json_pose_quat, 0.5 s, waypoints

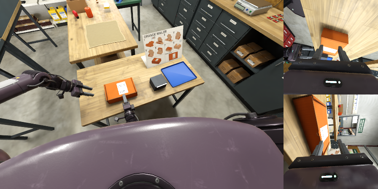R 421 71 132, 97 18 -18, 17 3 98, 50. L 490 302 169, 10 -57 -82, 94 32 -10, 50. Base. Head -9 63. Camera 117 -6 765, 45 -7 -89, -15 -99 0
{"right": {"position": [0.421, 0.071, 0.132], "rotation": [0.411, 0.490, 0.590, 0.492], "gripper": 0.050}, "left": {"position": [0.490, 0.302, 0.169], "rotation": [0.212, 0.544, 0.783, -0.214], "gripper": 0.050}, "base": [0.000, 0.000, 0.000], "head": [-0.150, 1.099]}

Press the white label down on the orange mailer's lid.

{"done": true}
